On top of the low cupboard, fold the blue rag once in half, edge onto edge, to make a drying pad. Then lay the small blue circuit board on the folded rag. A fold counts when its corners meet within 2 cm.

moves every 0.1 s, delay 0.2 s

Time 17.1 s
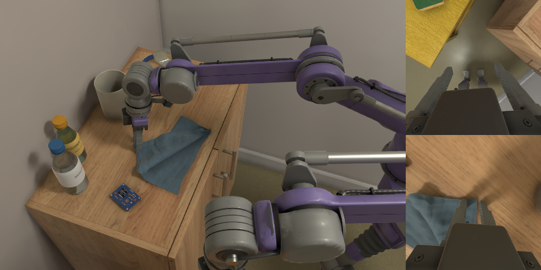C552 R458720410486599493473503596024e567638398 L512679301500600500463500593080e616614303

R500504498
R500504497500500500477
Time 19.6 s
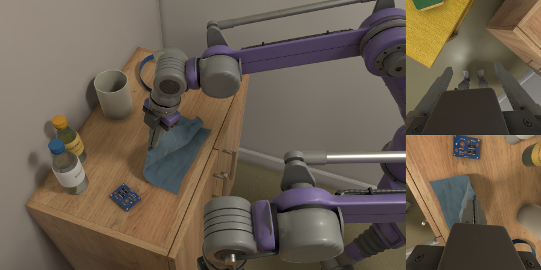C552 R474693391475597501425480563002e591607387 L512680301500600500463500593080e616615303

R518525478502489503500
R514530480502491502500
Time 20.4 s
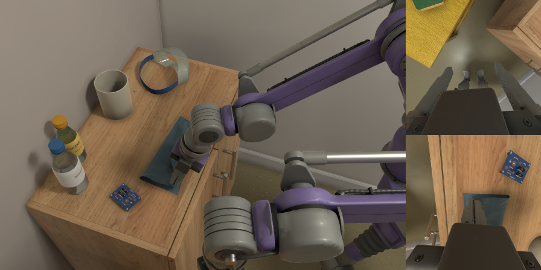C552 R486713375467594498413471539002e596604382 L512680301500600500463500593080e616615303

hold
R500502500499500497500
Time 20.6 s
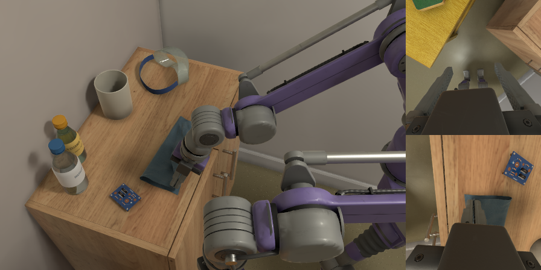C552 R487714375467594498413471539002e595604382 L512680301500600500463500593080e616615303

R500504499498500494500
R499506499497500492500
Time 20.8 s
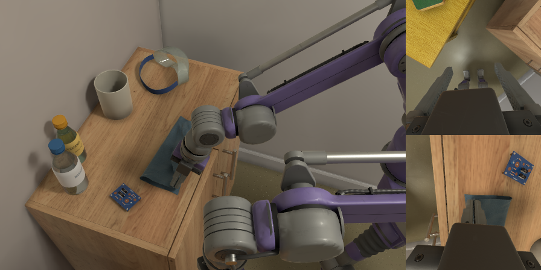C552 R487714375467594498413471539002e595604382 L512680301500600500463500593080e616615303

R499508500496500490500
R500507500496499491500
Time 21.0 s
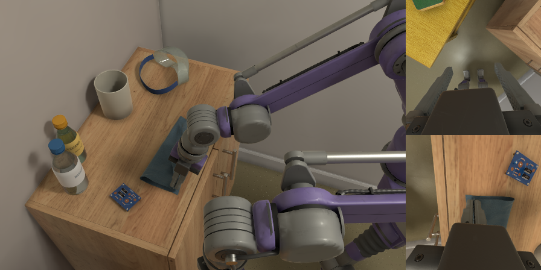C552 R487715374473596496411477539002e593606382 L512680301500600500463500593080e616615303

R500505499497499493500
R500503499499500496500
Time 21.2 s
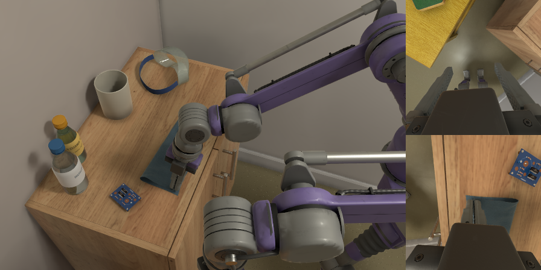C552 R486717374480598492410485540002e590608383 L512680301500600500463500593080e616615303

R500501500
hold
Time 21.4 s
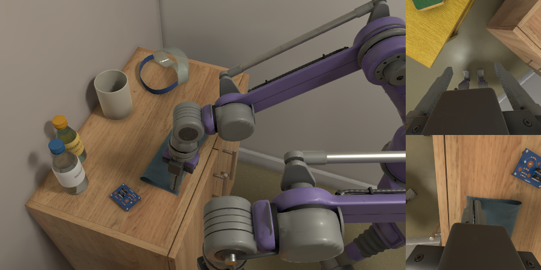C552 R487718374485598491409490539002e588610383 L512680301500600500463500593080e616615303

hold
R500500500500500500512
hold
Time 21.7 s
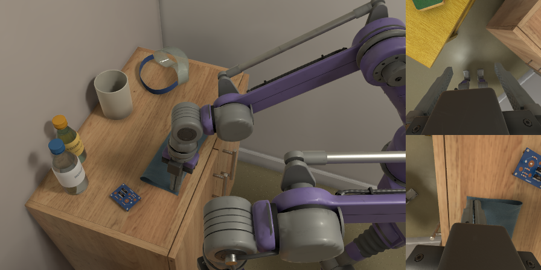C552 R487718374485598491409490540002e587611383 L512680301500600500463500593080e616615303

hold
hold
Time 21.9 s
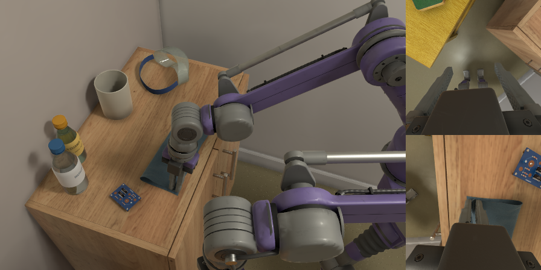C552 R487718374485598491409490540014e587611383 L512680301500600500463500593080e616615303

R502500500499500498500
R504499499497500496500
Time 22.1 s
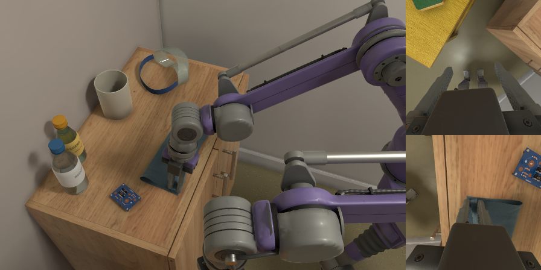C552 R487718374485598491409490540014e587611383 L512680301500600500463500593080e616615303

R506499497497500494500
R508499496498500494500
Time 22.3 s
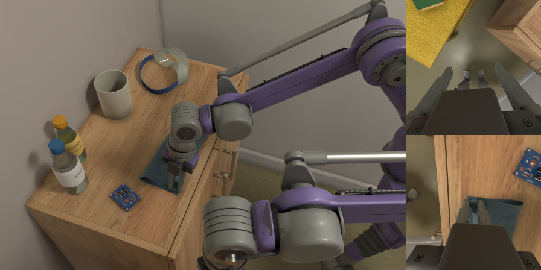C552 R487718374487599490409492540014e587611383 L512680301500600500463500593080e616615303

R508501496498500496500
R507505497
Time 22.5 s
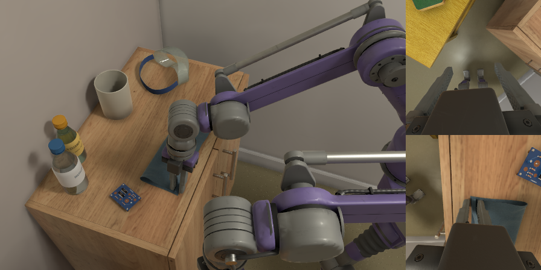C552 R489718373492599487408497540014e586611384 L512680301500600500463500593080e616615303

R504504499
R501500500
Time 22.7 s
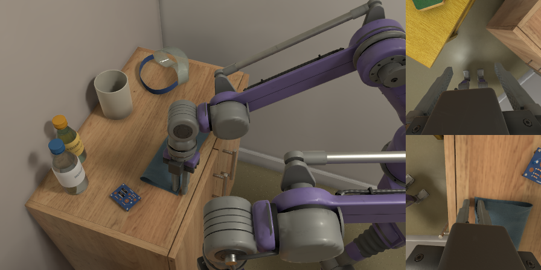C552 R490718372494599486408500540014e586612384 L512680301500600500463500593080e616615303

R500492501
R501484502
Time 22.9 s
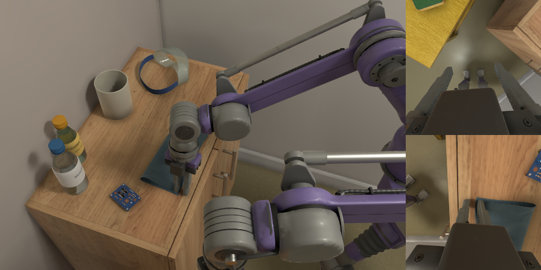C552 R491719372494599486408500540014e586611383 L512680301500600500463500593080e616615303

R501478509501500500497
R497475519503500499500
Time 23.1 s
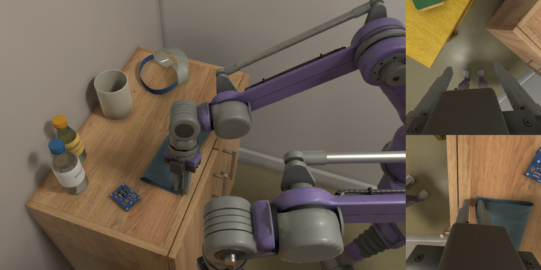C552 R491717373494599486408500540014e587611384 L512680301500600500463500593080e616615303

R492480531505500498493
R487491544507500497500
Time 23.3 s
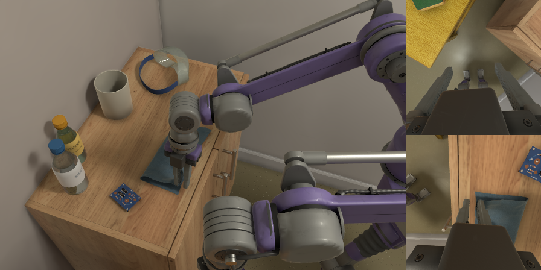C552 R491711375494599487408500540014e589609384 L512680301500600500463500593080e616615303

R485500548508500497495
R486505544507500497500
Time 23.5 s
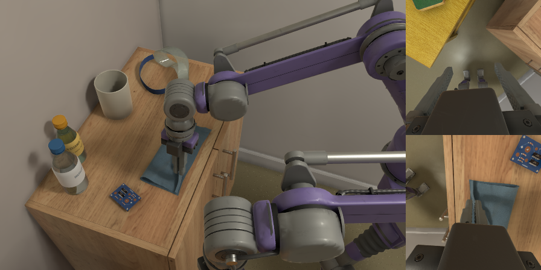C552 R489708383496600491408500540004e589609385 L512680301500600500463500593080e616615303

R489508535504500498500
R492509526
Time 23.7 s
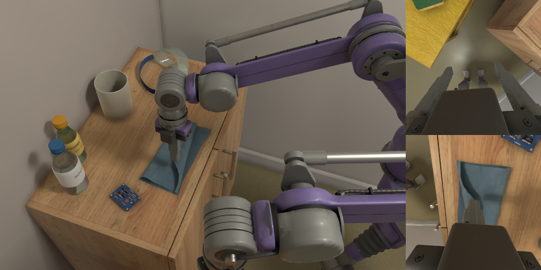C552 R486708394499600497408500540000e585612388 L512680301500600500463500593080e616614303

R496507516501500500500
R498503506
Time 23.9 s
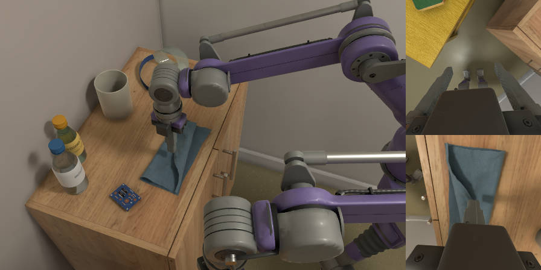C552 R484710401500600499408500540000e582615390 L512680301500600500463500593080e616615303

hold
hold
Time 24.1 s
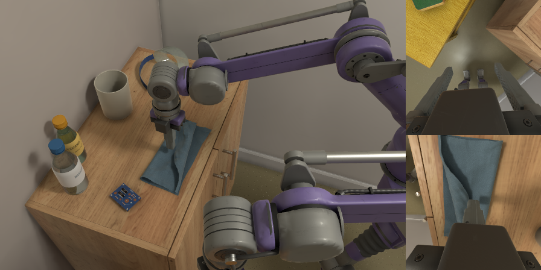C552 R483711404500600500408500540000e581617392 L512680301500600500463500593080e616615303

hold
R500502508500498499500
R501503517499494498500
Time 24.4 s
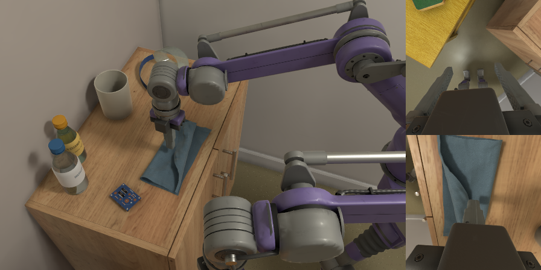C552 R483711404500600500408500540000e581617392 L512680301500600500463500593080e616615303

R501505525499491497500
R501507528499490496500
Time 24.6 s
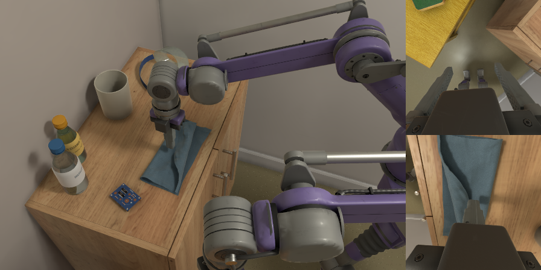C552 R483712405501600500408501539000e580617392 L512680301500600500463500593080e616615303

R501512521499493496500
R500516511499496498500
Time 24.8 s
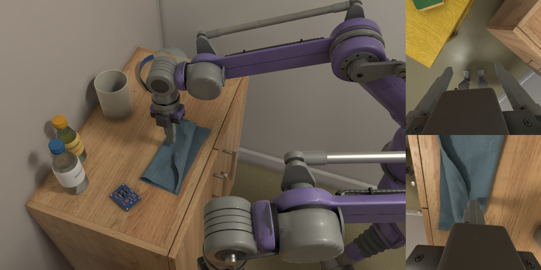C552 R483713410503600499405503532000e579619395 L512680301500600500463500593080e616615303

R500515504
R500510501
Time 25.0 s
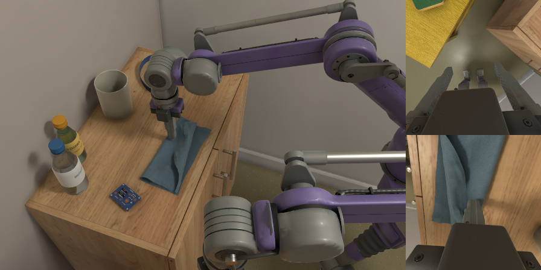C552 R483714415505600498404506527000e577622397 L512680301500600500463500593080e616615303

R500505500
hold
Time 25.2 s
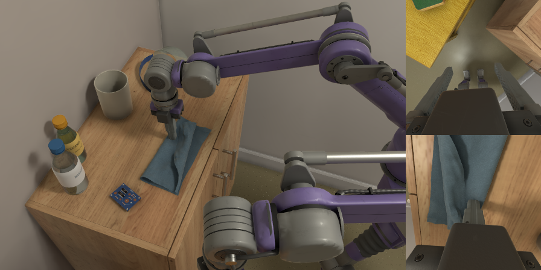C552 R484718416507600498404507525000e576624398 L512680301500600500463500593080e616615303

hold
R500502499501500500513
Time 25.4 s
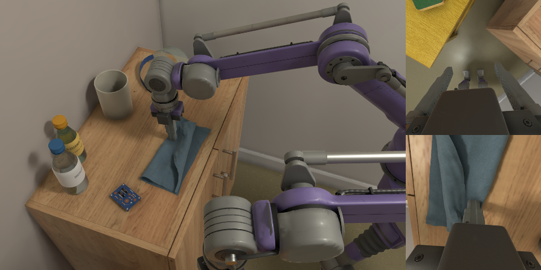C552 R484719417507600498404507525000e575624398 L512680301500600500463500593080e616615303

R501502499501500500524
R503502499
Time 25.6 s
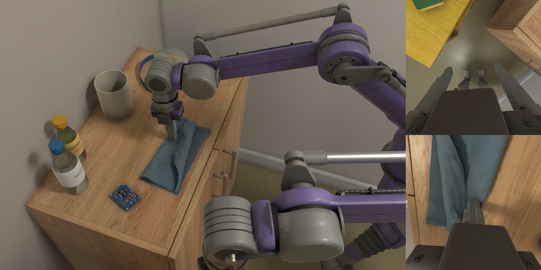C552 R484720417507600498404507525000e575624398 L512680301500600500463500593080e616615303

R505501498500500500536
R506502498500500501500
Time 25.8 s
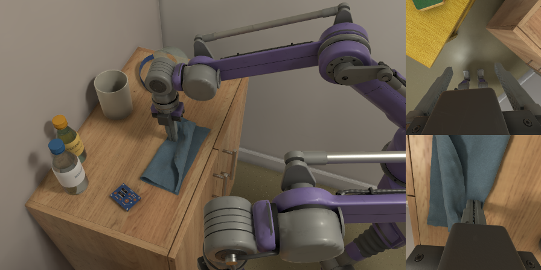C552 R484720416507600499404507525008e576624397 L512680301500600500463500593080e616615303

R507502499500500502520
R507502499
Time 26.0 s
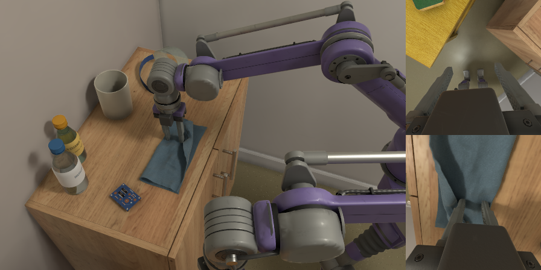C552 R485719416506600499403506525036e576623397 L512680301500600500463500593080e616615303

R507502498500500501513
R507502498
